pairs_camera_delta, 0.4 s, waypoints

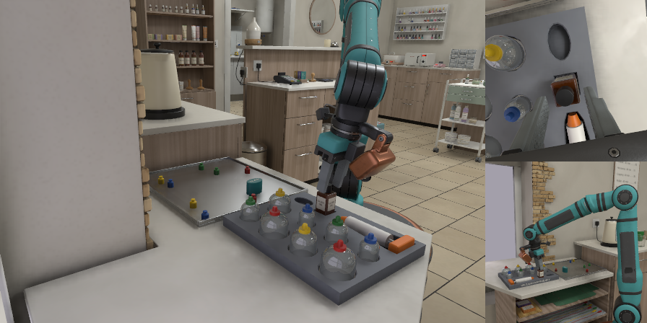R 192 49 807, -15 88 45, 78 -17 60, 42. Camera 1096, 2 -95 -30

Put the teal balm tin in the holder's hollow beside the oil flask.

position x=-11 y=-45 z=-4 rotation rx=-1.0 ry=+8.4 rz=+1.9
